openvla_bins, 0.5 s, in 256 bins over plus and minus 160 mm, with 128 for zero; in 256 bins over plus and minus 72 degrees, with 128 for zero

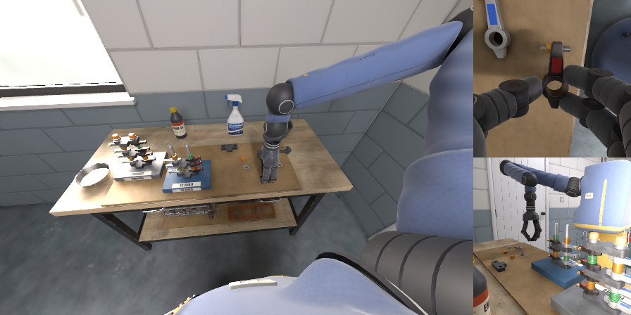R 129 79 716, 0 70 72, 10 71 -69, 16, tips 0 -20 176, 15 19 178, -15 18 177. Base. Head -15 45. Camera 655, 0 -70 -71

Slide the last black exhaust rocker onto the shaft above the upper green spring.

46 84 94 128 128 128 2 128 128 128 128 128 128 128 128 128 128 128 128 128 128
